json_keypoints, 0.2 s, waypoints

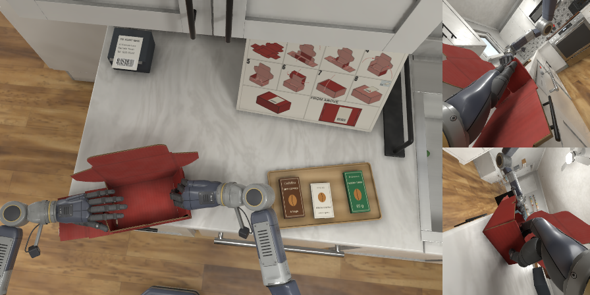R 561 -76 961, 35 51 -79, -40 84 36, 19, tips 15 31 122, 23 67 124, 6 64 125, -10 41 62, -21 40 56. L 482 139 909, 18 -64 -75, -9 74 -66, 28, tips 57 -103 74, 27 -140 99, 4 -153 102, -18 -145 97, -40 -123 85. Base. Camera 381 -195 1990, 30 3 -95, 11 -99 1
{"right": {"points": [519.8, -136.6, 1055.6, 569.4, -92.2, 953.8, 553.6, -59.1, 968.1], "thumb": [15.3, 30.9, 122.4], "index": [23.0, 67.0, 124.3], "middle": [6.3, 63.5, 125.4], "ring": [-9.7, 40.8, 61.9], "little": [-21.4, 39.9, 56.0]}, "left": {"points": [460.0, 215.6, 998.1, 479.7, 156.8, 892.5, 484.2, 120.9, 924.5], "thumb": [56.8, -103.4, 74.4], "index": [26.7, -140.3, 99.3], "middle": [4.1, -153.2, 102.0], "ring": [-17.7, -144.5, 96.9], "little": [-39.7, -122.9, 85.0]}, "base": [0.0, 0.0, 0.000]}

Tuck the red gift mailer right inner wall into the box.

{"right": {"points": [516.9, -125.6, 1055.8, 568.0, -85.0, 954.5, 560.0, -65.9, 960.4], "thumb": [16.3, 38.3, 120.9], "index": [23.0, 61.5, 123.8], "middle": [6.3, 52.4, 121.9], "ring": [-9.8, 40.8, 61.7], "little": [-21.2, 40.4, 55.6]}, "left": {"points": [460.2, 211.8, 992.0, 479.3, 154.6, 885.7, 483.8, 119.0, 915.9], "thumb": [55.9, -104.2, 74.6], "index": [29.7, -137.0, 102.6], "middle": [4.1, -152.8, 102.4], "ring": [-18.1, -144.8, 97.6], "little": [-40.6, -119.5, 88.7]}}
